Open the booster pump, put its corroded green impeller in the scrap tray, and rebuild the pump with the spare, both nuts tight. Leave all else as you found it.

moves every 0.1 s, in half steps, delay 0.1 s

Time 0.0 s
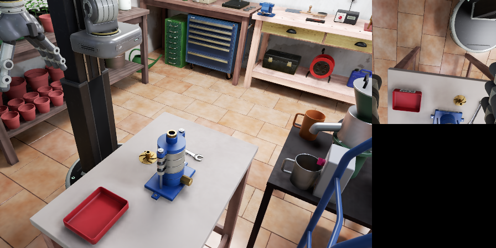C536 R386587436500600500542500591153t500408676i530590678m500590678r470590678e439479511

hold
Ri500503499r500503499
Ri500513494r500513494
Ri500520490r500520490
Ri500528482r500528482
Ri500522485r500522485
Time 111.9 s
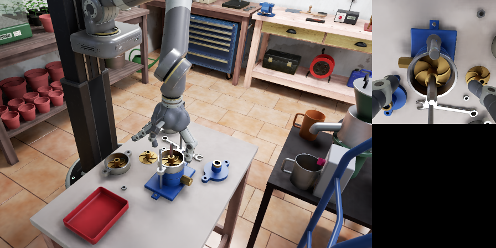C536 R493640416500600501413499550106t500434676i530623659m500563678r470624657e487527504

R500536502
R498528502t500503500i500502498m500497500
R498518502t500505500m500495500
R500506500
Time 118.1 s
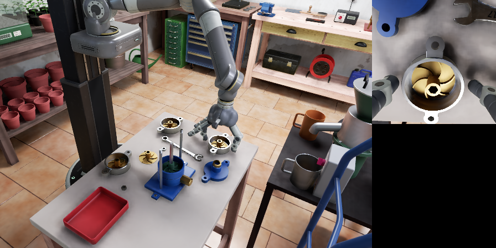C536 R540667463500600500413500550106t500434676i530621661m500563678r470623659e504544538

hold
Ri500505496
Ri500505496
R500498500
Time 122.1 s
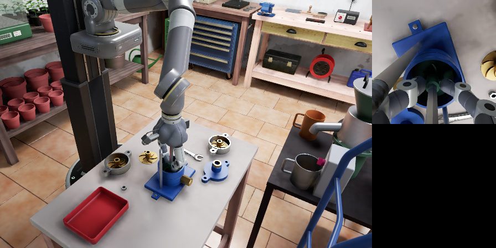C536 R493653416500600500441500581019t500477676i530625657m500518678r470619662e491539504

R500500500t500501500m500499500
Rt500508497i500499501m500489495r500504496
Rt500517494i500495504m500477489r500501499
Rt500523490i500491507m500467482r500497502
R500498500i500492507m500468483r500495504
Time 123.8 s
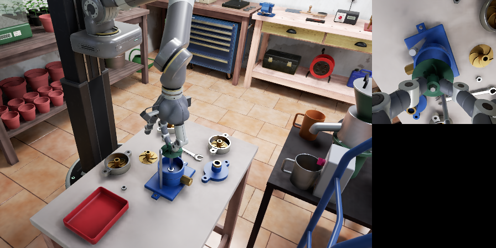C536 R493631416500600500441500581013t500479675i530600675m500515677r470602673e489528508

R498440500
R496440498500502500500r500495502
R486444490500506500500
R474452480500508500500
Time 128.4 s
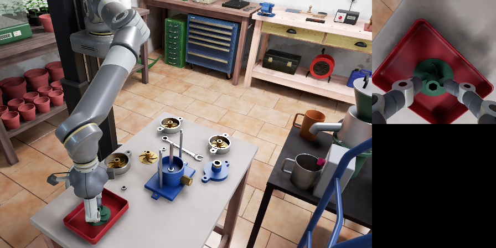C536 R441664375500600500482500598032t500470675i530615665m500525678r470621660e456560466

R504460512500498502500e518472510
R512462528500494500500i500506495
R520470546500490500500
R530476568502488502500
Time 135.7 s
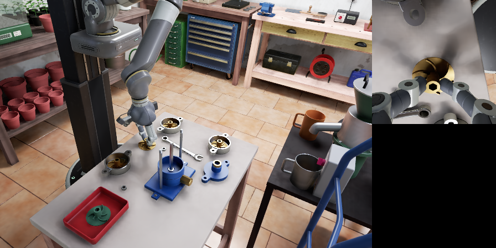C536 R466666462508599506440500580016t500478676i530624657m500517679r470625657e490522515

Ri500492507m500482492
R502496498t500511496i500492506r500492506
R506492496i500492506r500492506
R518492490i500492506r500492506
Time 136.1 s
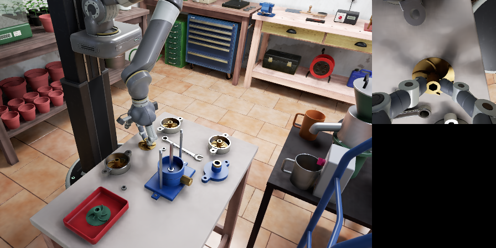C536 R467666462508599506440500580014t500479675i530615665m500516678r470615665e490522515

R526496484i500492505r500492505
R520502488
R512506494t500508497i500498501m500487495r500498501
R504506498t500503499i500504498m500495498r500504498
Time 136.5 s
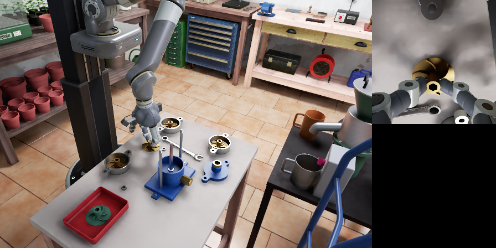C536 R471666459508599506440500580014t500479675i530606671m500516678r470606671e491523516

Rt500499500i500504498m500501500r500504498
Rt500498500i500503498m500502500r500503498
R500500500t500496500m500503500
R500494500498500502500t500495500m500504500
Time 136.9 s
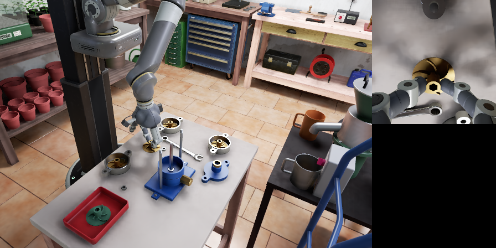C536 R471666459508599506440500580018t500478675i530610669m500518678r470610669e491524515

R500486500496500504500t500493500i500507495m500508500r500507495
R502474502494500508500t500497500i500510492m500506500r500510492
R500468502492500510500i500510492r500510492
R502472502494500508500m500501500
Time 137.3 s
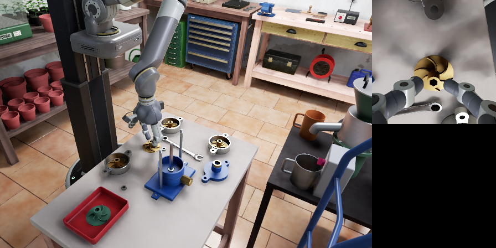C536 R471662459504600503440500580030t500472675i530617663m500525678r470617663e492522520

R500482500496500506500i500508493r500508493
R500492498498500504500i500505496r500505496
Ri500505496r500505496
hold
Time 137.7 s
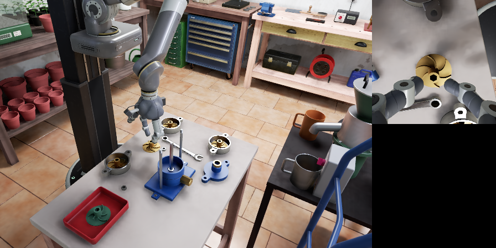C536 R471659459500600500440500580031t500472675i530623659m500526678r470623659e494520526

hold
R500510502i500502498r500502498
R498520502
R498526500500502500500
R500528500
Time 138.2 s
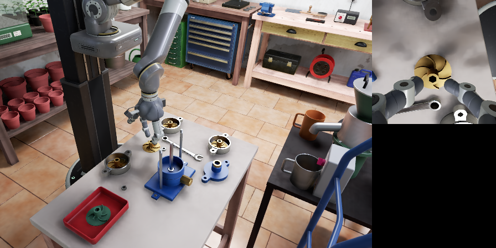C536 R471661459500600500440500580030t500472675i530623659m500526678r470623659e494522525

R500524502
R500516500t500503501i500502498m500495500r500502498
Rt500504501
R500502500t500504500m500495500
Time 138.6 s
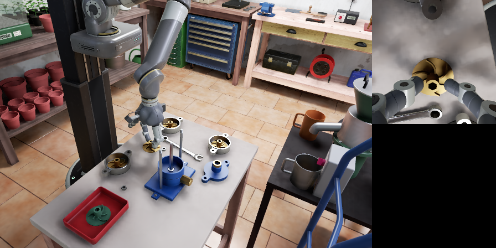C536 R471666459500600500441500581029t500473676i530623659m500525678r470623659e495526523

Rt500506500m500494500
Rt500506500m500495500
Rm500495500
Rt500500499m500498500
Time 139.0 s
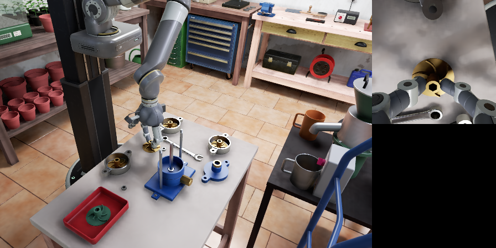C536 R471666459500600500441500581018t500477676i530622660m500518678r470622659e495526523

Rt500505498i500502498m500493497r500501499
Rt500509496i500498501m500486494r500498502
Rt500513495i500494505m500482492r500494505
Ri500492506m500483493r500492507
R500498500i500494505r500491507
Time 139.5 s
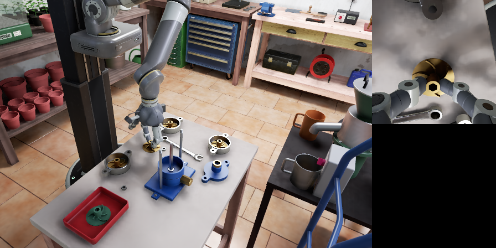C536 R471666459500600500441500581015t500479676i530617664m500516678r470619662e495526523

R500488500i500495503r500493505
R500474498500496500500i500498501r500495504
R502452494500486500500
R508430486500478500500i500494503
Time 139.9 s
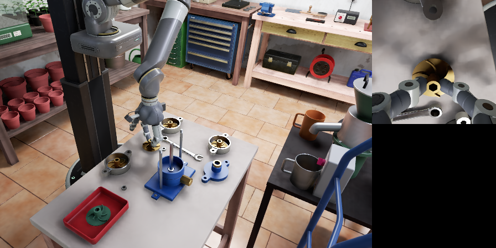C536 R471664459500600500440500580014t500479675i530609670m500516678r470610669e495524524

R514414472500470500500
R520408458500464500500i500494504
R526410448500464500500i500493503r500501499
R530414442500464500500
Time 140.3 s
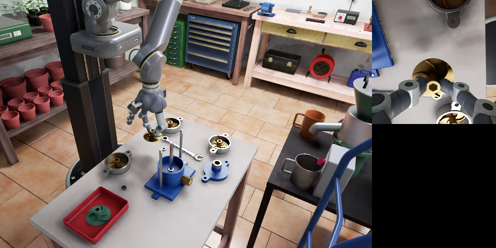C536 R474647454500600500424500565014t500479675i530603672m500516678r470607671e489512526

R532418436500462500500i500498501
R534424432500462500500i500496501
R536430426500464500500
R538436424500464500500
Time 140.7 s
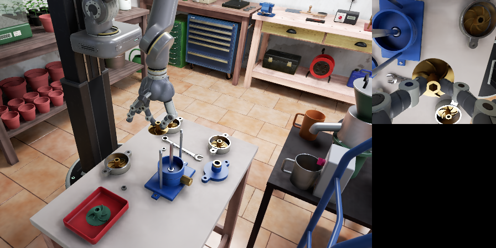C536 R481629440500600500409500541014t500479675i530598675m500516678r470603673e483506523

R540444424500466500500
R538456428500468500500
R532478440500474498500
R524498454500480498500
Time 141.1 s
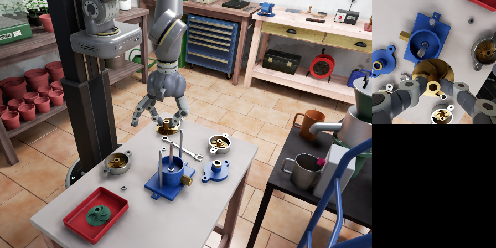C536 R489616423499600500401499516014t500479675i530594676m500516678r470603674e480508513

R514510472498486498500
R508516486498490498500
R502510494
hold
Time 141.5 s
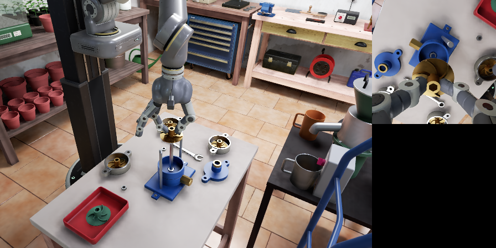C536 R493618416500600500400500503014t500479675i530594676m500516678r470603674e479512507

R500500502
hold
hold
hold
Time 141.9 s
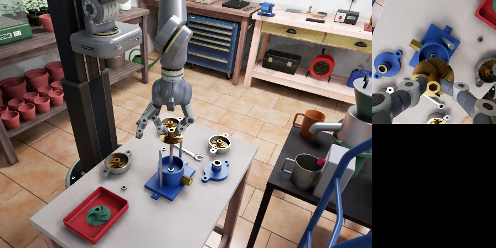C536 R493619416500600500400500503014t500479675i530594676m500516678r470603674e479512506

R500508500t500516494i500502500m500476489
R500518498t500518493i500501500m500473487
R500522498m500472487
R500520500t500518492
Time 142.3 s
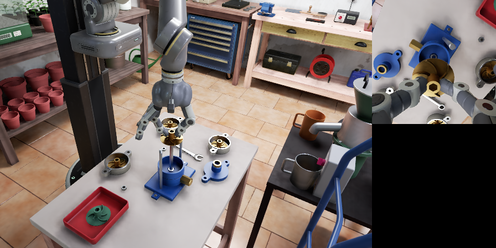C536 R493621416500600500400500503014t500480675i530596676m500516678r470603674e480513506

R500516502
R500514500
R500516498
R498520500
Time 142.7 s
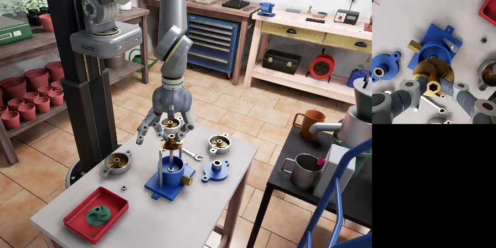C536 R493625416500600500400500503013t500480675i530595676m500516678r470603674e480515505

R500528500
R500532500
R500538500
R500542500
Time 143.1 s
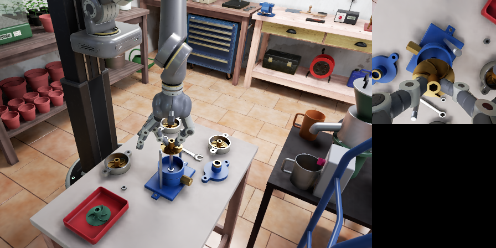C536 R493630416500600500400500503013t500480675i530595676m500516678r470603674e481518504

R500546500
R500548500
R500550500
R500550500
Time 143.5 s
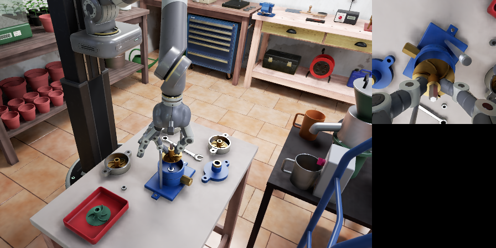C536 R493639416500600500400500503013t500480675i530595676m500516678r470603674e483522502

R500550500
R500550500
R500548500
R500544500
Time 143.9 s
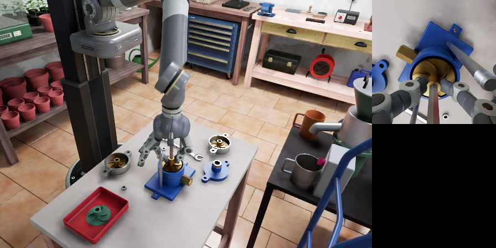C536 R493649416500600500400500503013t500480675i530595676m500516678r470603674e484528499

R498534500
R500522500e508518500
Re508518500
hold
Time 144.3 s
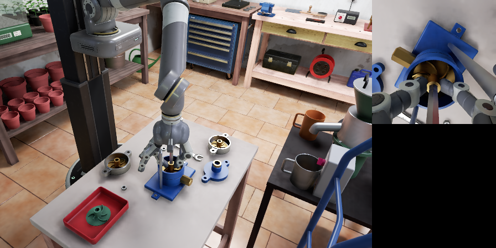C536 R493653415501600500400501503013t500480675i530595676m500516677r470603674e485531498

hold
R500512500
R500504502t500514495m500479491r500504498
R500500500t500505499m500492498r500501499
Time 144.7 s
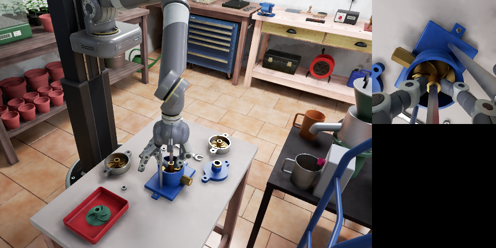C536 R493653415501600500400501503013t500480675i530595676m500516677r470603674e485531498

Rt500499500m500501500r500499500
R500500500t500498500m500502500r500499501
R500498500t500497499m500503499
R500488500t500497499m500503499
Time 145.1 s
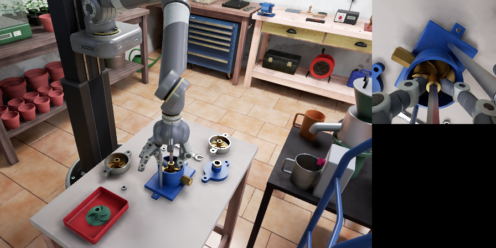C536 R493653415500600500400500503017t500478675i530595676m500518678r470603673e485531499

R500472500t500497500i500504498m500504500r500502499
R498448502i500511494r500508495
R498432502i500517491m500503501r500514490
R500422500t500499501i500516490r500510492
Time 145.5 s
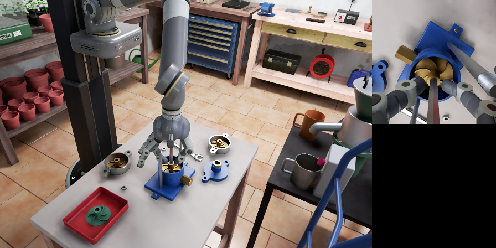C536 R493647416500600500400500503024t500475675i530599674m500522677r470606672e484527500

R502422500i500515490r500506495
R502426502i500513490m500501500r500511491
R504428504502502502500t500496500m500505500r500511491
R514436514502506502500t500487500i500506495m500513500r500511491
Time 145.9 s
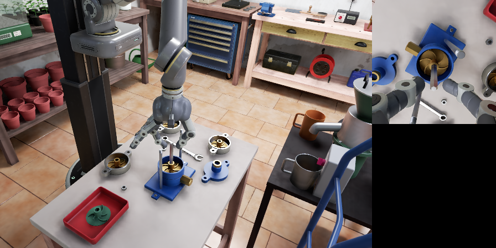C536 R493630416500600499400500503026t500474676i530618662m500523678r470613667e482518504

R526446526500510500500t500479500m500521500r500505496
R542464544500512500500t500474500i500502498m500525500r500505496
R556480556500514500500t500472500m500527500
R566500566502514500500t500477500m500521500
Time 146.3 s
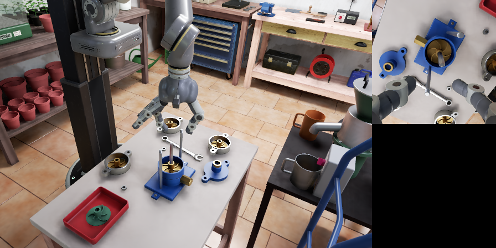C536 R499618421500600500401500510062t500457676i530624657m500542678r470623659e482512512

R570514572502516500500r500502498
R572526572500516500500
R570534570500516500500
R568544570500516500500
